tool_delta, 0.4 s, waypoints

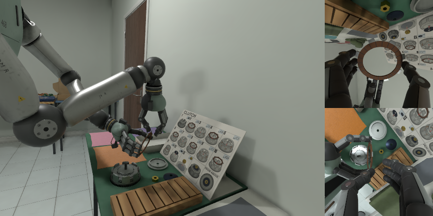R -23 207 619, 3 98 19, 99 0 -16, 17, tips 0 -18 145, 23 17 147, 0 17 146, -23 17 147. L -62 284 651, 90 34 -27, 32 -9 94, 105, tips 0 65 145, 23 -60 147, 0 -58 147, -23 -61 147. Base. Camera 458, 1 19 98, 100 -7 0

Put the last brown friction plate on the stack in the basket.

R483539512506501472501t500499500i500500500m500500500r500500500 L523496477511554495485t500494501i500503501m500501500r500505501 B500500500
